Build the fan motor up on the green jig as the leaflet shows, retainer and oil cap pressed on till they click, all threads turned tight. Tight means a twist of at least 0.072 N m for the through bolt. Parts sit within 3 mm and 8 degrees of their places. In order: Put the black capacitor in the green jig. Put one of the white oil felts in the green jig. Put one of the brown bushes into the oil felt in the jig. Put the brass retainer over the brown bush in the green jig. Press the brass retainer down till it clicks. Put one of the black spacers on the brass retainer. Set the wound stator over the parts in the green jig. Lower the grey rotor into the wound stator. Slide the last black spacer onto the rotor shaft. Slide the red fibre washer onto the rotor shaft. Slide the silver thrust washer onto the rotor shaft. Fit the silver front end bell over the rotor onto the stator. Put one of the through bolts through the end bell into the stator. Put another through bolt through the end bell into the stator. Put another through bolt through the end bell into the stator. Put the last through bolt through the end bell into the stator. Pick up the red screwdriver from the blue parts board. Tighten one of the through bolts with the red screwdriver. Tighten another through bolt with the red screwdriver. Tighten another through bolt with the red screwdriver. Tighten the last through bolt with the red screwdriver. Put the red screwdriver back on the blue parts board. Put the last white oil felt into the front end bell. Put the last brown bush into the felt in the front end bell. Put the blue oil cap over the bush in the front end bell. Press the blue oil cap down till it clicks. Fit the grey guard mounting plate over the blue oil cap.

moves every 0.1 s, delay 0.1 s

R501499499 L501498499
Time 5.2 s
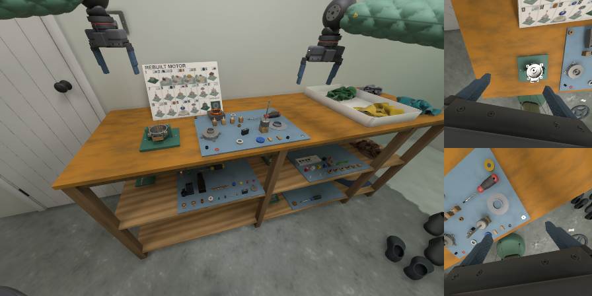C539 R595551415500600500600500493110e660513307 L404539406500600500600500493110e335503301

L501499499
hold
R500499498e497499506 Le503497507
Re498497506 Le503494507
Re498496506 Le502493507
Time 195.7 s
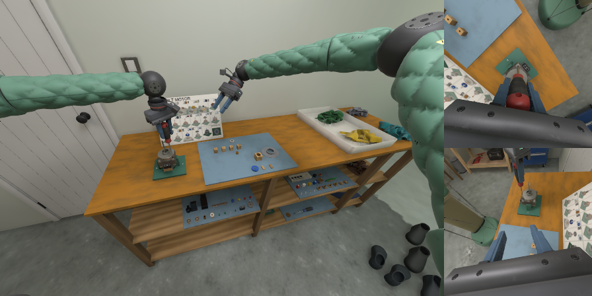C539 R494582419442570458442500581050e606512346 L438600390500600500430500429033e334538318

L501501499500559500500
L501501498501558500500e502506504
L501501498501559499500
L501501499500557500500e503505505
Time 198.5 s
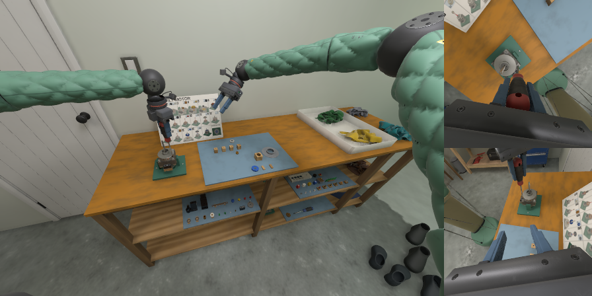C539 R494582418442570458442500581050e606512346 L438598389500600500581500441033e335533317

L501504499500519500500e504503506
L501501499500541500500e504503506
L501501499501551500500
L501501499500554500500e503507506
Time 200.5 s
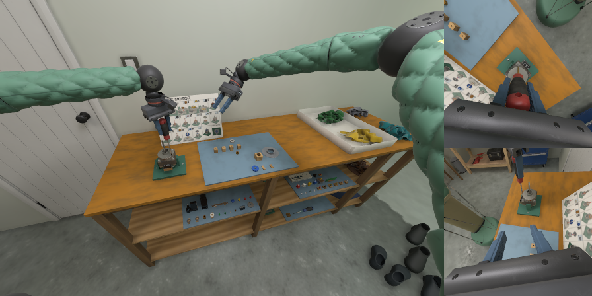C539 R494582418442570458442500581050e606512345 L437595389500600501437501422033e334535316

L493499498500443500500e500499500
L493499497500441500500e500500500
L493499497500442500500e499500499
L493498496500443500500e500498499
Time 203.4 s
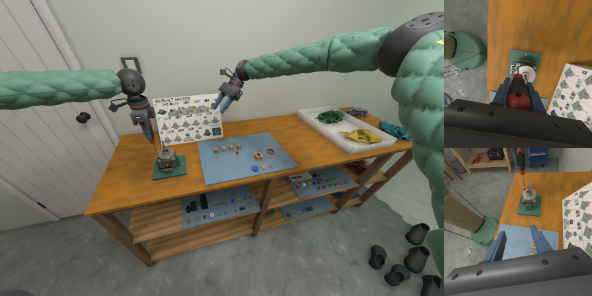C539 R494582418442570458442500581050e606512346 L422597385500600500483500598033e326532303

L501503499501512500500
L501501499500534500500
L501500499500552500500e504502507
L501500499500559500500
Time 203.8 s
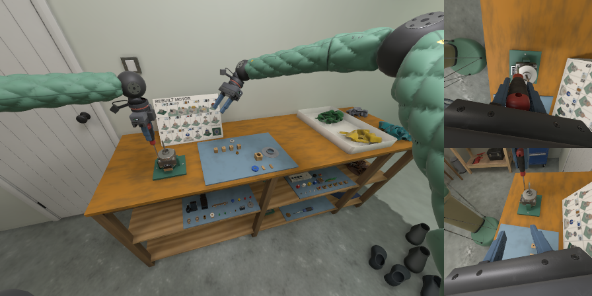C539 R494582418442570458442500581050e606512346 L422599385500600500502500600033e326534303

L501500499500559500500
L500500499500559500500e503504506
L500500499500559500500
L501500499500559500500
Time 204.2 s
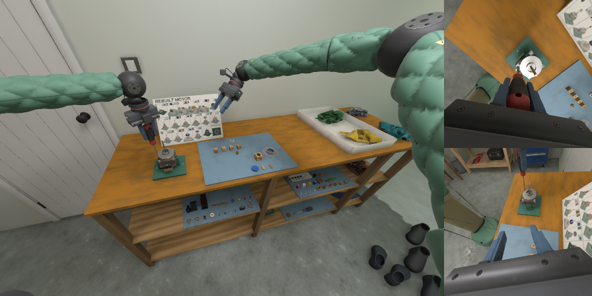C539 R494582419442570458442500581050e606513346 L422599385500600500576500565033e326535303

L501500499500559501500e503505507
L501500499500558500500
L501500499500559500500e503503506
L501500499500559500500
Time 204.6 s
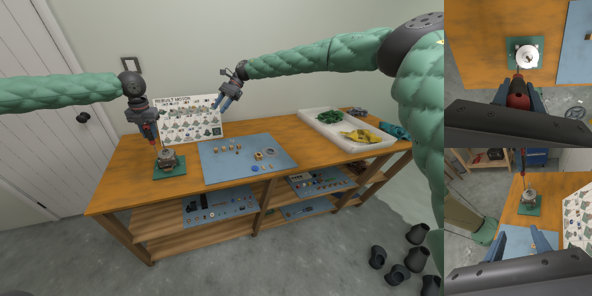C539 R494582419442570458442500581050e606512346 L422599386500600500599500488033e325536304

L501500499501558500500e503503506
L501500499501558500500
L501500499500559500500e503503506
L501500499500558500500
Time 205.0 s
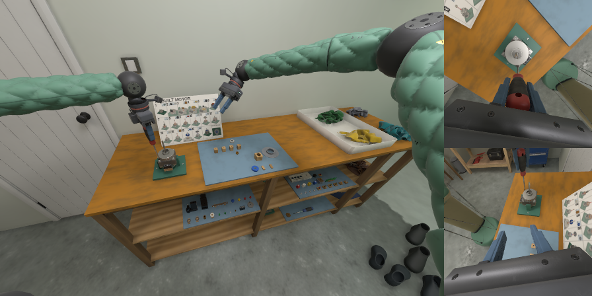C539 R494582419442570458442500581050e606513346 L422599386500600500558500418033e325538304

L501500499500560500500e503503506
L501500499501558500500
L501500499501558500500e503504506
L501500499501558500500
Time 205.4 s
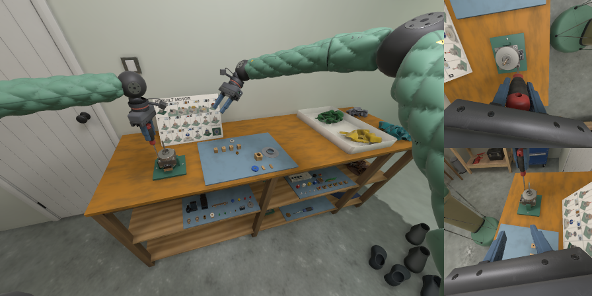C539 R494582419442570458442500581050e606512346 L422599386500600500478500402033e325538304

L501500499500558500500e502503505
L501500499500560500500
L501500499500559500500e503504506
L501500498501559500500
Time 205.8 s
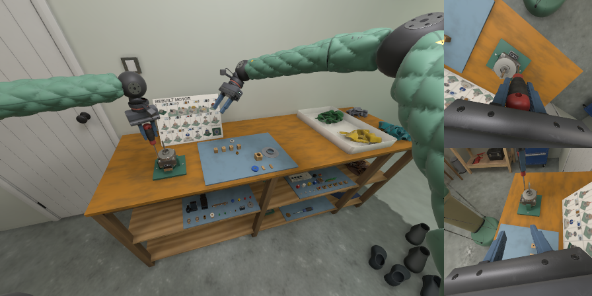C539 R494582419442570458442500581050e606513346 L422599386500600500414499450033e325540305

L501500498501559500500e502503504
L501500499500559500500
L501500499500546500500
L501500499500523500500
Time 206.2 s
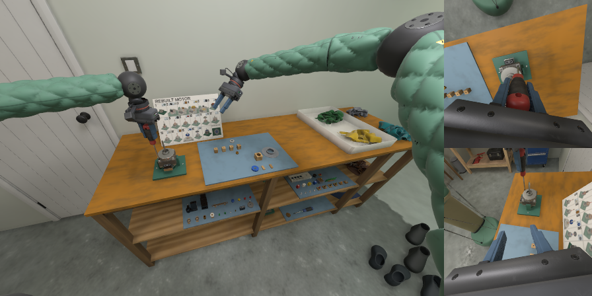C539 R494582419442570458442500581050e606512346 L422599386499600500405499531033e325541305

hold
L501500499500501500500
hold
hold
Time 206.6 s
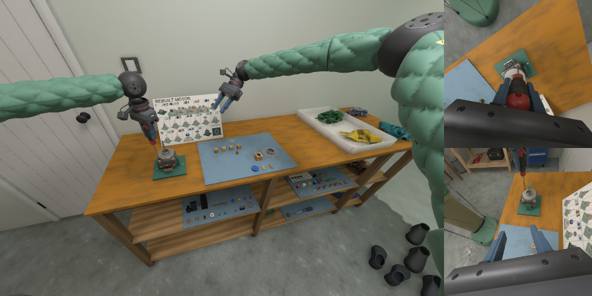C539 R494582419442570458442500581050e606512346 L422599386499600500413500550033e325541305

L501496498e503496504
L501493498501496500500
L501493499501477500500
L501495499500456500500
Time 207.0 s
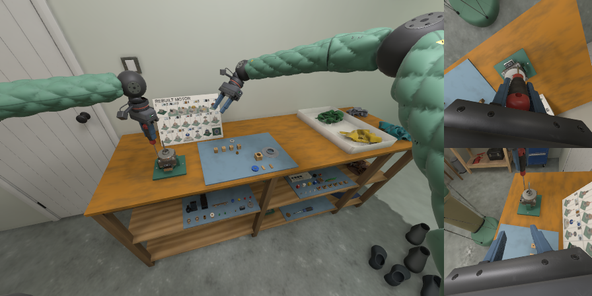C539 R494582418442570458442500581050e606512346 L422598385500600500413499549033e325540304

L501497499500446499500e504499506
L501498499500443500500
L501498499500443500500e504494505
L501498499500443500500
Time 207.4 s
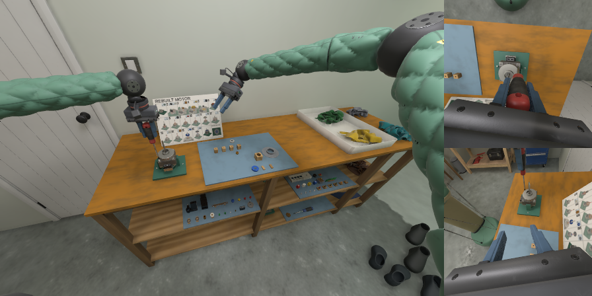C539 R494582418442570458442500581050e606512346 L422598385500600500402500481033e325540304

L501497499501443500500
L501498499500443500500e504497506
L501498499500443500500
L501498499500442500500
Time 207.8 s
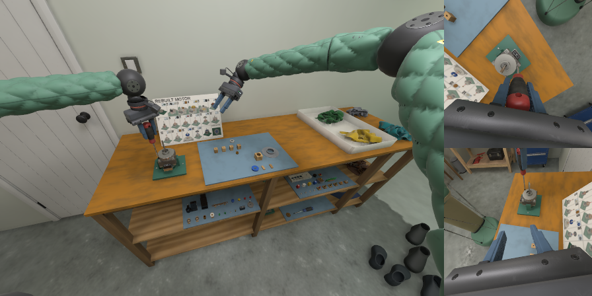C539 R494582418442570458442500581050e606512346 L422598386500600500446500416033e325538304

L501499498500444500500e503498505
L500498498500442500500
L500497499500442500500e504496505
L501498498500443500500
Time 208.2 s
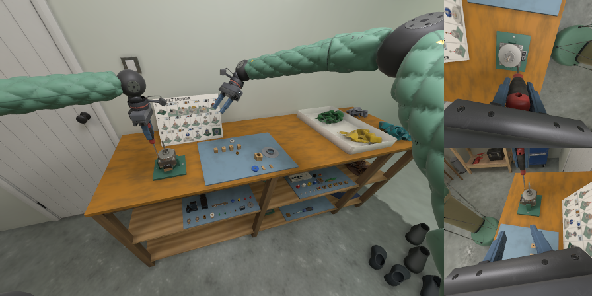C539 R494582418442570458442500581050e606512346 L422598386500600500524500403033e325537304

L501498498500443500500e504496505
L501498498500443500500
L501498499501442500500
L501498499501442500500e503498505
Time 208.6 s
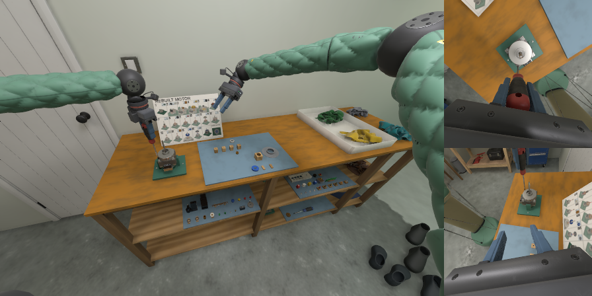C539 R494582418442570458442500581050e606512346 L422597385500600500587500451033e325535303

L501498498500442500500
L501498498500443499500e504495505
L501498498500444500500
L501497499501443500500e504496505
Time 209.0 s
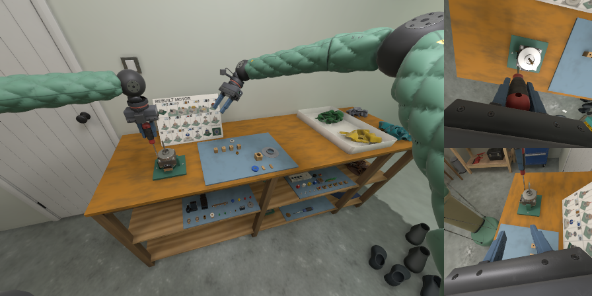C539 R494582418442570458442500581050e606512346 L422598385500600500595500531033e326535303

L502499499500445500500
L502502499500464500500
L501505499500486500500
L500504498501517500500e504501506
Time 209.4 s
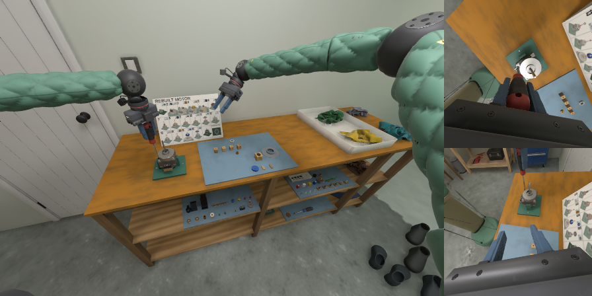C539 R494582418442570458442500581050e606512346 L422598385500600500552500585033e326534303

L501501498500542500500e503502506
L501500499500554500500
L501500499500558500500e503503506
L500500499500559500500
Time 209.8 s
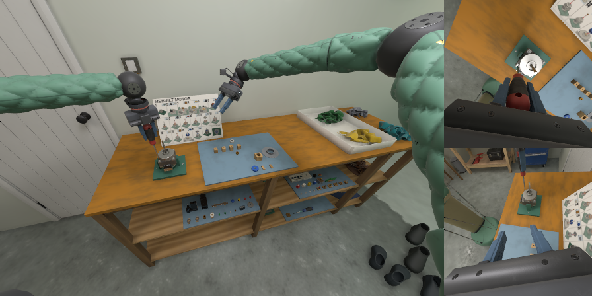C539 R494582419442570458442500581050e606513346 L422599386500600501584500554033e325535304

L501500499500558501500
L501500499500557501500e503504507
L501500499500558501500
L501500499500559500500e503503506
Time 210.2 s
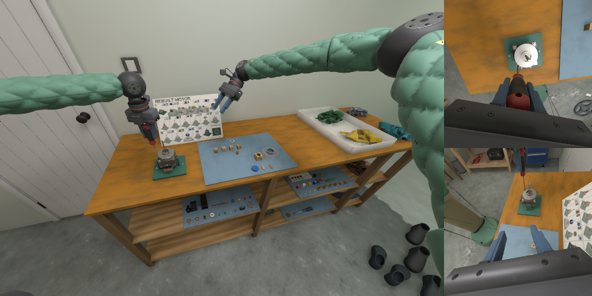C539 R494582419442570458442500581050e606513346 L422599386500600500597500476033e325536304

L501500499501558500500
L501500499501559500500e503503506
L501500499501558500500
L501500499500559500500
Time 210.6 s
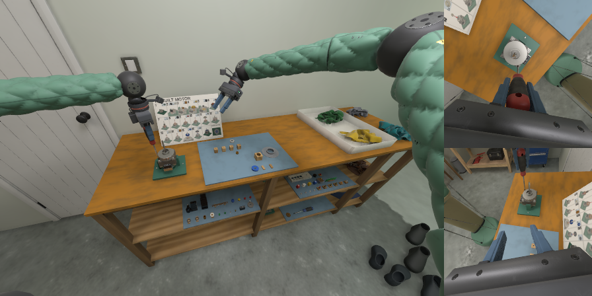C539 R494582419442570458442500581050e606512346 L422599386500600500549500413033e325537304

L501500499501558500500e504503506
L501500499501558500500
L502500499501558500500
L501500499501557500500e503504506
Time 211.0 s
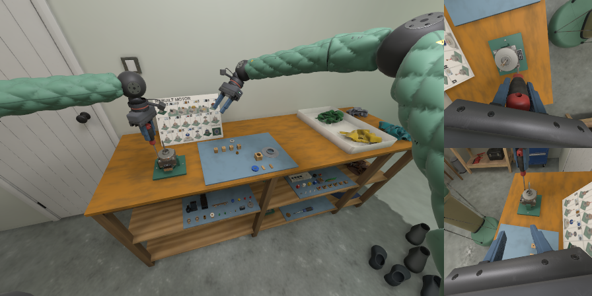C539 R494582419442570458442500581050e606512346 L422599386500600500469500405033e325538304

L501500499501559500500
L501500499501558500500e502504505
L502500499501558500500
L501500499500558500500e502504505
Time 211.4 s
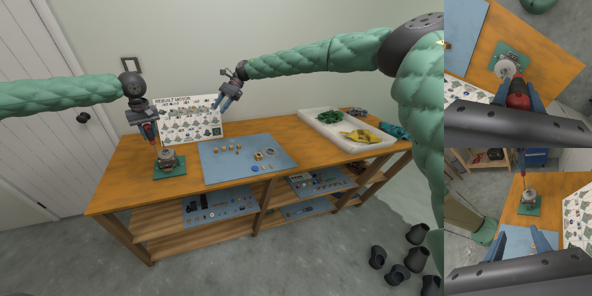C539 R494582419442570458442500581050e606513346 L422599386500600500410500457033e325540304

L501500499500559500500
L501500499500556500500e502501504
L501500498501539500500
L501500498501518499500
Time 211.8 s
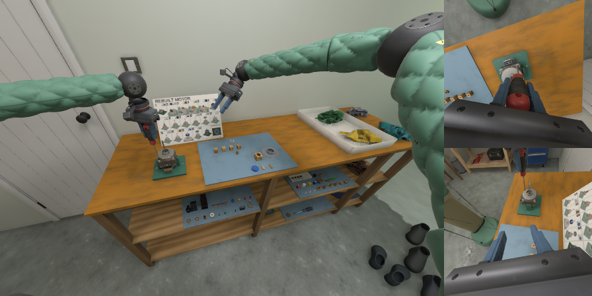C539 R494582419442570458442500581050e606512346 L422599386499600500407499536033e325540305

hold
hold
L502497499
L502493499500496500500
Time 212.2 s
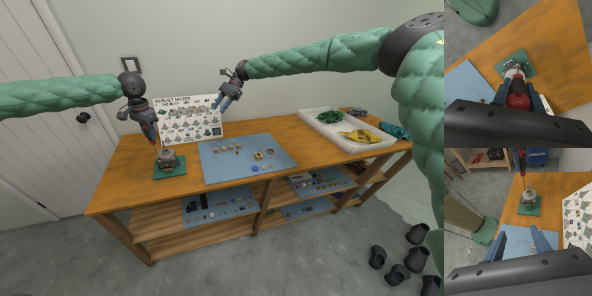C539 R494582419442570458442500581050e606512346 L422599385500600500413500550033e325540304

L502493499500478500500
L501495499500457500500e503497505
L501497498500445500500e503497505
L501497499501442500500
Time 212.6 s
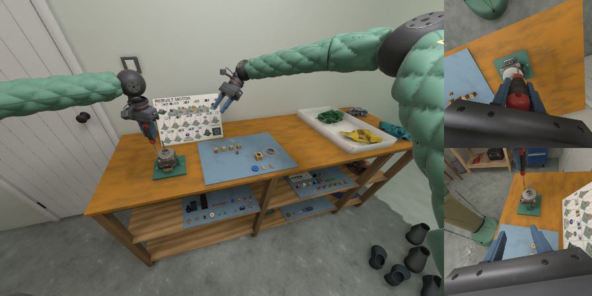C539 R494582418442570458442500581050e606512346 L422598385500600500403500522033e325540304

L501498499500444500500e504498506
L501499499500443500500
L501498499500442500500e504497506
L501498499500442500500
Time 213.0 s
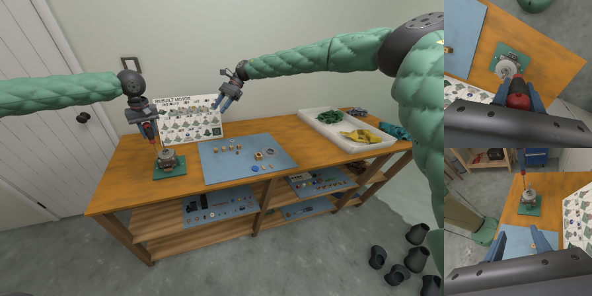C539 R494582418442570458442500581050e606512346 L422598386500600500417500444033e325539304

L500497499500444500500e504496505
L500498498500444500500
L501498499500443500500e503498505
L501498499500444500500
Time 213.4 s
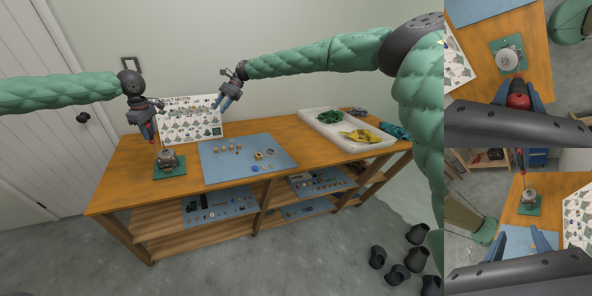C539 R494582418442570458442500581050e606512346 L422597386500600500485500401033e325537304

L501498499500443500500e503497505
L501498498500443500500
L501498498500444500500e504495505
L501498498500443500500
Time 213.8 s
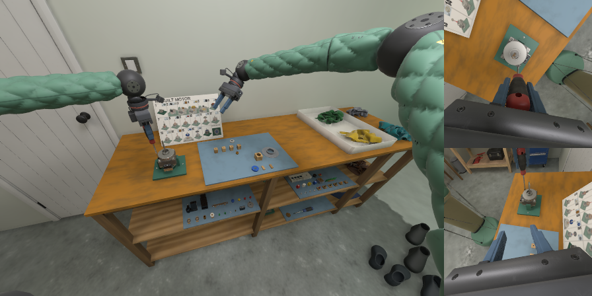C539 R494582418442570458442500581050e606512346 L422598386500600500561500421033e325537304

L501498498500443500500e504495505
L501498498500444500500
L501497499501444500500
L501498499501443500500e504496505
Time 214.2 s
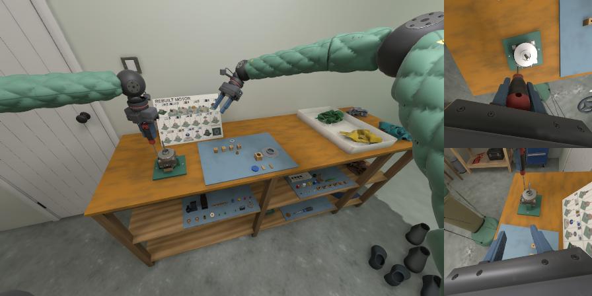C539 R494582418442570458442500581050e606512346 L422598385500600500600500490033e326535303

L501498499500442500500
L501498498500444500500
L501499498500447500500e504497506
L501502498501464500500
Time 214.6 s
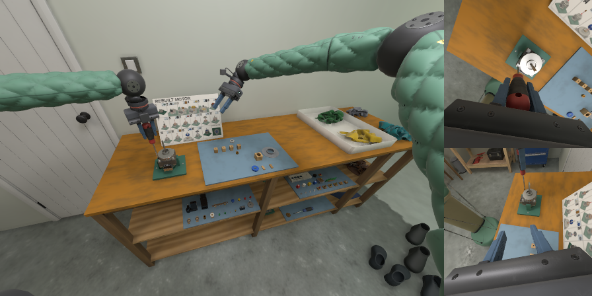C539 R494582418442570458442500581050e606512346 L422598385500600500575500566033e326534303

L501504499501486500500
L501504499500517500500
L501501499500542500500e504503507
L501500499500555501500
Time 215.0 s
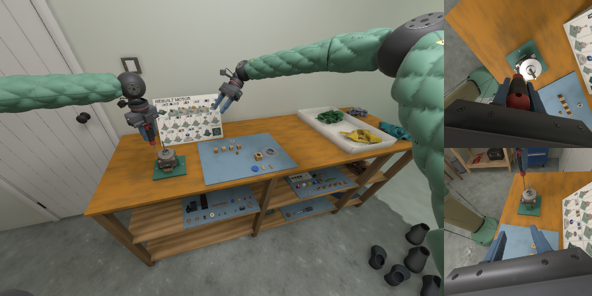C539 R494582418442570458442500581050e606513346 L422599385500600500558500581033e326534303

L501501499500558501500
L501500499500558501500e503504507
L500500499500559500500
L500500499500558500500e503503506
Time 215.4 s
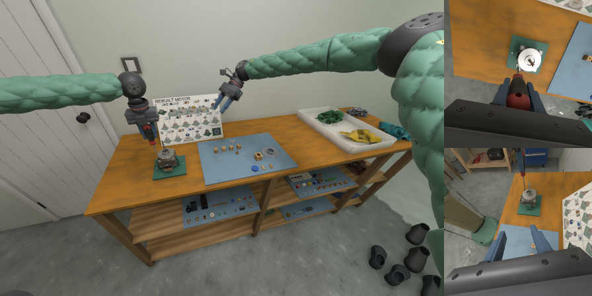C539 R494582419442570458442500581050e606512346 L422599386500600500599500515033e325535304

L500500499500558501500
L501500499500557501500e504504508
L501500499500557501500
L501500499501559501500e504502507
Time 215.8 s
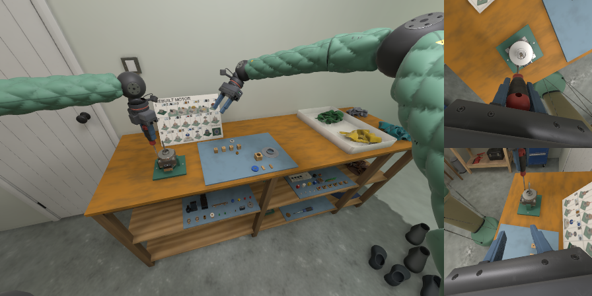C539 R494582419442570458442500581050e606513346 L422599386500600500580500439033e325537304

L501500499501558501500
L501500499501558500500e503501505
L501500499501558500500
L501500499501559501500
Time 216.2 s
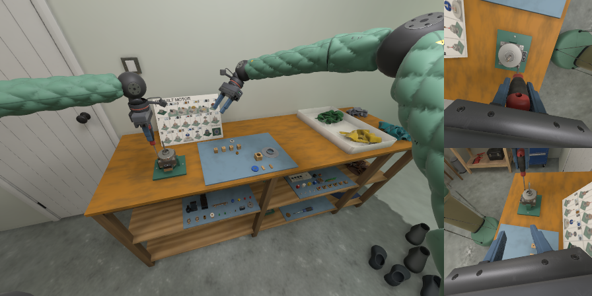C539 R494582419442570458442500581050e606513346 L422599386500600500510500401033e325537304

L501500499501559501500e503503506
L501500499500557500500
L501501499501558500500
L501501499501557500500e503504506
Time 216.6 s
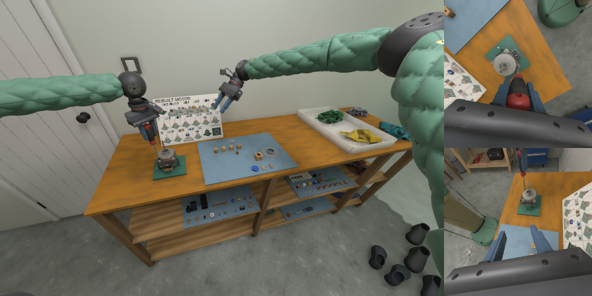C539 R494582419442570458442500581050e606512346 L422599386500600500433500425033e325538304

L501501499501557500500
L501500499500559500500
L501500499500558500500e502504505
L501501499500557500500
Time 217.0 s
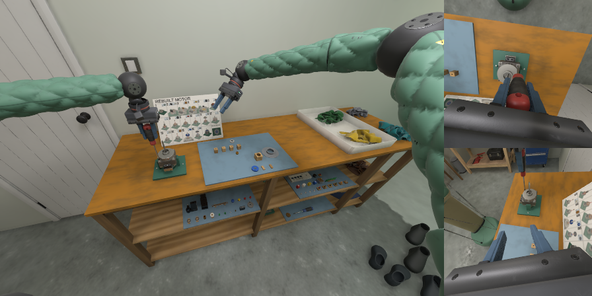C539 R494582419442570458442500581050e606513346 L422599386500600500400500497033e325540305

L501501498501539500500
L501500498501517500500
hold
L501500499500501500500
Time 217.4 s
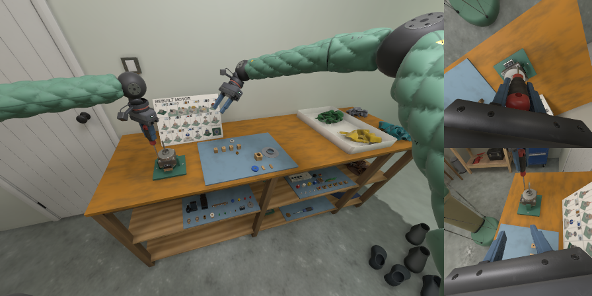C539 R494582419442570458442500581050e606513346 L422599385500600500413500549033e325541304

hold
hold
L501497499
L501494499500499500500
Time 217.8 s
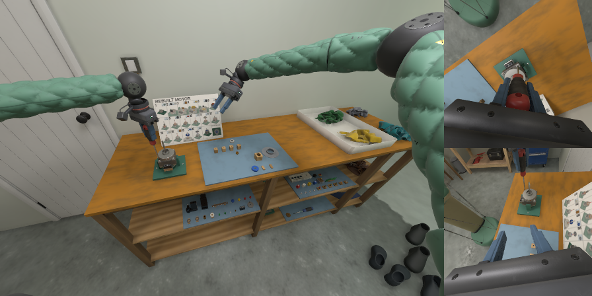C539 R494582419442570458442500581050e606513346 L422599385500600500413500550033e325541304

L501493499500482500500e504494505
L502494498501460500500e504495505
L502496498501446500500e504496505
L501498499500444500500e504498506
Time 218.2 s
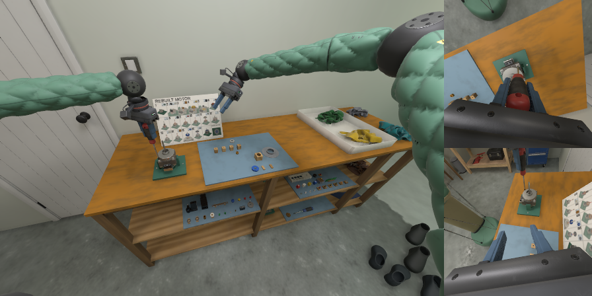C539 R494582418442570458442500581050e606512346 L422598385500600500403500525033e325539304

L501498500500443500500
L501498499500443500500e504497506
L501499499500444500500
L501498499500443500500
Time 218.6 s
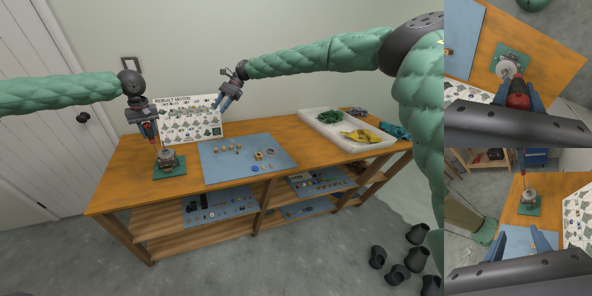C539 R494582418442570458442500581050e606512346 L422598385500600500415500447033e325538304

L501498499500442500500e504497506
L500498498500444500500
L500497498500443500500
L501498498500444500500e503498505
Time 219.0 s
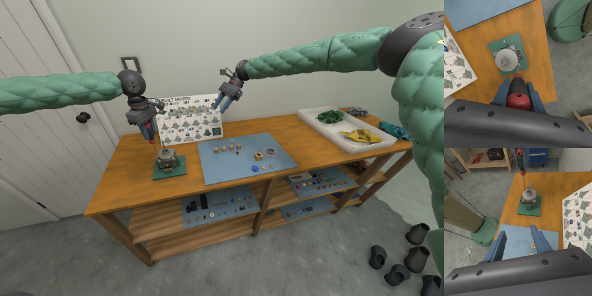C539 R494582418442570458442500581050e606512346 L422598386500600500481500402033e325537304

L501498499500442500500
L501498499500443500500e504494505
L501498499500443500500
L501497499501443500500
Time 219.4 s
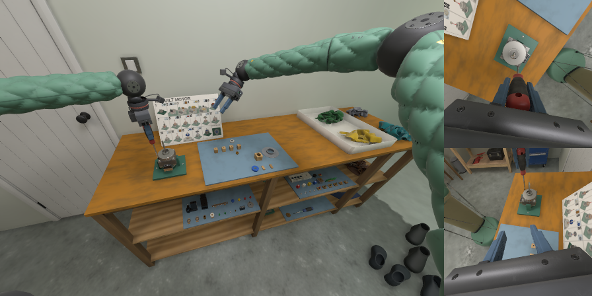C539 R494582418442570458442500581050e606512346 L422598385500600500558500419033e325536303

L501498498501443500500e503499505
L501498498500442500500
L501498498500444500500e504494505
L501498499500444500500
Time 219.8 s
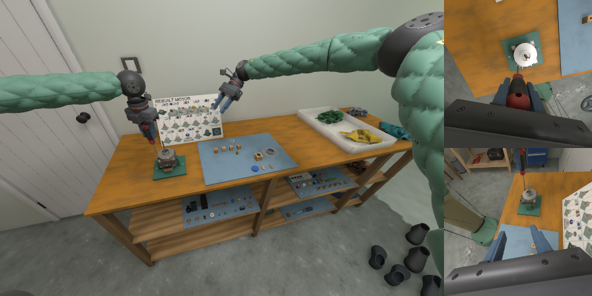C539 R494582418442570458442500581050e606512346 L422598385500600500599500487033e325535303

L501498499501443500500e504496505
L501498498500443500500
L501498498500444499500e504496505
L501501498500459500500
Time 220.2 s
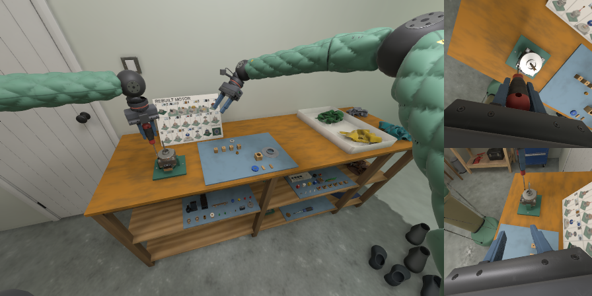C539 R494582418442570458442500581050e606512346 L422598385500600500578500562033e326533303

L501504499501482500500
L502505499501512500500
L501502499500538500500
L501501499500553501500e503504507
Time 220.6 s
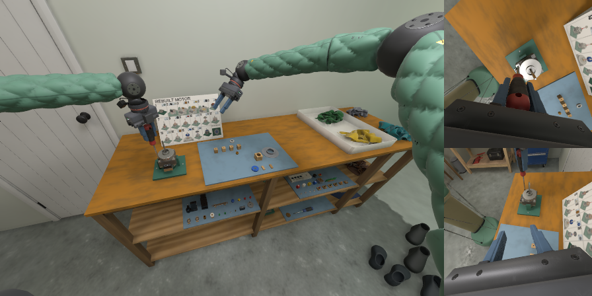C539 R494582418442570458442500581050e606513346 L422600385500600501556499583033e326533303

L500501499500558500500
L501501499500558501500e504502507
L501501499500559501500
L501501499500558501500e503504507
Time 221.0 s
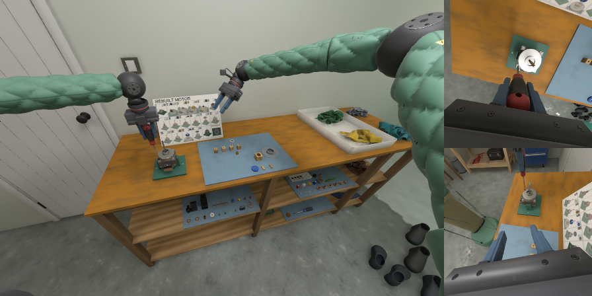C539 R494582419442570458442500581050e606513346 L422599386500600500598500520033e325535303

L500501499500558500500
L500501499500558500500e503503506
L501501499500557501500
L501501499501559501500e504502507
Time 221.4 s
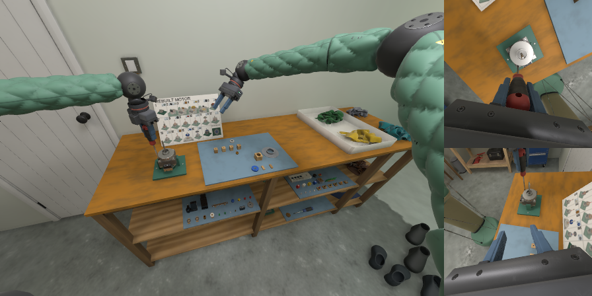C539 R494582419442570458442500581050e606513346 L422599386501600500582500443033e325536304

L501501499501558501500
L501501499501558500500
L501501499500559500500e503503506
L501501499500558500500
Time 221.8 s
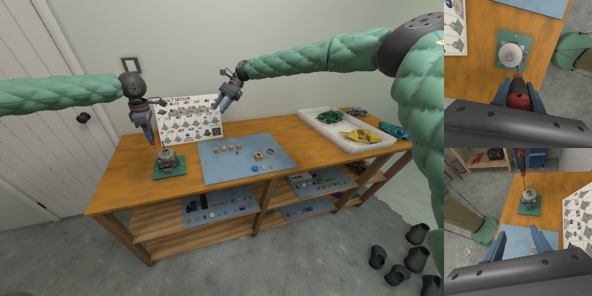C539 R494582419442570458442500581050e606513346 L422599386500600500513500401033e325538304

L501501499501559500500
L501501499501558500500e502504505
L501501499501557500500
L501501499501558500500e502504505
